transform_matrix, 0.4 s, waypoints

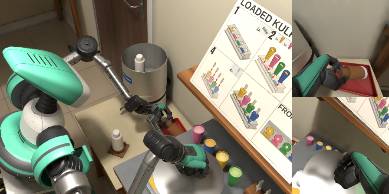R 455 -461 1025, 1 0 -100, 99 -16 1, 25, tips 15 26 124, 21 66 125, 4 66 125, -12 61 122, -28 63 109. L 631 -45 682, 22 -44 -87, -90 -44 0, 20, tips 19 -30 124, 21 -69 125, 6 -61 125, -10 -43 55, -22 -42 51. Base. Camera 113 -866 1887, 31 61 -73, 88 -47 -2
right matrix: 0.160 0.987 0.006 0.455 0.987 -0.160 0.001 -0.461 0.002 0.006 -1.000 1.025; gripper: 0.025; thumb: 0.015 0.026 0.124; index: 0.021 0.066 0.125; middle: 0.004 0.066 0.125; ring: -0.012 0.061 0.122; little: -0.028 0.063 0.109
left matrix: 0.381 -0.899 0.216 0.631 -0.785 -0.439 -0.437 -0.045 0.488 -0.003 -0.873 0.682; gripper: 0.020; thumb: 0.019 -0.030 0.124; index: 0.021 -0.069 0.125; middle: 0.006 -0.061 0.125; ring: -0.010 -0.043 0.055; little: -0.022 -0.042 0.051
base: 0.000 0.000 0.000

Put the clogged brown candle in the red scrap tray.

right matrix: 0.160 0.987 0.005 0.456 0.987 -0.160 0.001 -0.461 0.001 0.005 -1.000 1.025; gripper: 0.010; thumb: 0.016 0.051 0.116; index: 0.020 0.053 0.121; middle: 0.004 0.055 0.120
left matrix: 0.384 -0.899 0.209 0.626 -0.789 -0.438 -0.431 -0.035 0.479 0.001 -0.878 0.661; gripper: 0.005; thumb: 0.020 -0.060 0.111; index: 0.020 -0.045 0.117; middle: 0.006 -0.054 0.122; ring: -0.010 -0.044 0.055
